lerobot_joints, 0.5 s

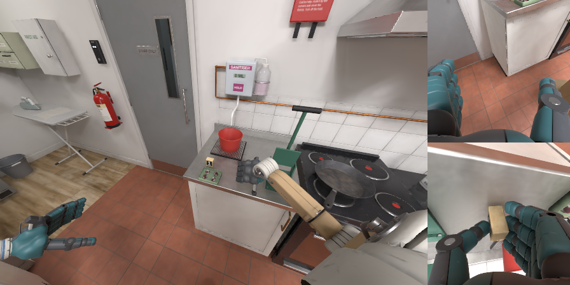R joints 1 35 100 -159 65 132, 540 -469 40, 57 -16 -81, 50 84 19, 25, tips 0 -29 180, 43 21 183, 14 21 183, -14 21 183, -43 21 183. L joints 29 36 40 94 -79 -16, 610 344 49, 35 -77 -53, -93 -35 -10, 156, tips 0 97 180, 43 -93 183, 14 -93 183, -14 -93 183, -43 -93 183. Torso joints 691. Camera 98 -38 694, 73 -35 -58, -43 -90 0
{"right_j1.pos": 0.9, "right_j2.pos": 34.6, "right_j3.pos": 100.0, "right_j4.pos": -158.9, "right_j5.pos": 65.1, "right_j6.pos": 132.3, "right_grip.pos": 16, "right_thumb_x.pos": 0.0, "right_thumb_y.pos": -29.4, "right_thumb_z.pos": 179.8, "right_index_x.pos": 42.7, "right_index_y.pos": 21.4, "right_index_z.pos": 183.3, "right_middle_x.pos": 14.2, "right_middle_y.pos": 21.5, "right_middle_z.pos": 183.3, "right_ring_x.pos": -14.2, "right_ring_y.pos": 21.5, "right_ring_z.pos": 183.3, "right_little_x.pos": -42.7, "right_little_y.pos": 21.4, "right_little_z.pos": 183.3, "left_j1.pos": 29.4, "left_j2.pos": 35.5, "left_j3.pos": 40.3, "left_j4.pos": 93.6, "left_j5.pos": -78.7, "left_j6.pos": -15.8, "left_grip.pos": 100, "left_thumb_x.pos": 0.0, "left_thumb_y.pos": 96.6, "left_thumb_z.pos": 180.2, "left_index_x.pos": 42.7, "left_index_y.pos": -93.4, "left_index_z.pos": 183.4, "left_middle_x.pos": 14.2, "left_middle_y.pos": -93.4, "left_middle_z.pos": 183.4, "left_ring_x.pos": -14.2, "left_ring_y.pos": -93.4, "left_ring_z.pos": 183.4, "left_little_x.pos": -42.7, "left_little_y.pos": -93.4, "left_little_z.pos": 183.4, "t1.pos": 690.7}

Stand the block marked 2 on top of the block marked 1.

{"right_j1.pos": 8.3, "right_j2.pos": 34.0, "right_j3.pos": 101.7, "right_j4.pos": -158.9, "right_j5.pos": 73.7, "right_j6.pos": 132.5, "right_grip.pos": 7, "right_thumb_x.pos": 0.0, "right_thumb_y.pos": -16.7, "right_thumb_z.pos": 175.4, "right_index_x.pos": 42.7, "right_index_y.pos": 15.4, "right_index_z.pos": 181.5, "right_middle_x.pos": 14.2, "right_middle_y.pos": 15.4, "right_middle_z.pos": 181.5, "right_ring_x.pos": -14.2, "right_ring_y.pos": 15.4, "right_ring_z.pos": 181.5, "right_little_x.pos": -42.7, "right_little_y.pos": 15.4, "right_little_z.pos": 181.5, "left_j1.pos": 29.6, "left_j2.pos": 35.5, "left_j3.pos": 40.0, "left_j4.pos": 93.6, "left_j5.pos": -78.8, "left_j6.pos": -15.9, "left_grip.pos": 100, "left_thumb_x.pos": 0.0, "left_thumb_y.pos": 96.6, "left_thumb_z.pos": 180.2, "left_index_x.pos": 42.7, "left_index_y.pos": -93.4, "left_index_z.pos": 183.4, "left_middle_x.pos": 14.2, "left_middle_y.pos": -93.4, "left_middle_z.pos": 183.4, "left_ring_x.pos": -14.2, "left_ring_y.pos": -93.4, "left_ring_z.pos": 183.4, "left_little_x.pos": -42.7, "left_little_y.pos": -93.4, "left_little_z.pos": 183.4, "t1.pos": 690.7}
